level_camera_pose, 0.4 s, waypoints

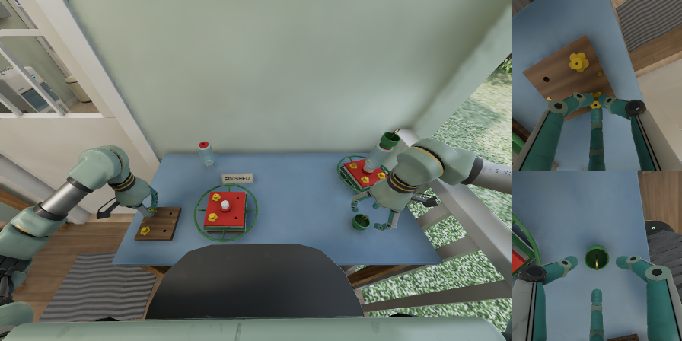R 363 504 263, 0 100 0, -77 0 -63, 65, tips 0 -40 147, 35 20 147, -35 20 147. L -372 550 299, 0 100 0, -100 0 -7, 9, tips 0 11 147, 12 -7 146, -11 -6 146. Base. Camera 598, 0 75 66, 100 0 0
R591626316500600500423500437065t500500500i500500500m500500500 L407637325500600500400500493009t500500500i500500500m500500500 B500500500

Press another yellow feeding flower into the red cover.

L429624322501600499400501494000t500490495i487509492m512506493
